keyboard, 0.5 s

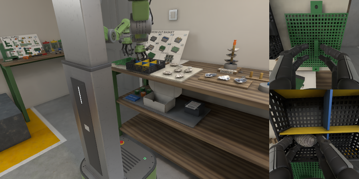R 31 340 1329, 0 100 0, -69 0 -72, 60, tips 19 -63 147, 18 13 157, -18 7 156, -18 -50 147. L -77 290 1481, 0 100 0, -70 0 72, 30, tips 18 23 146, 18 -23 146, -18 -23 146, -18 23 147. Base. Camera 1180, -2 40 92, 100 6 0

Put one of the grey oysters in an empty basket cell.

R> r36 ring 0 -1 -1
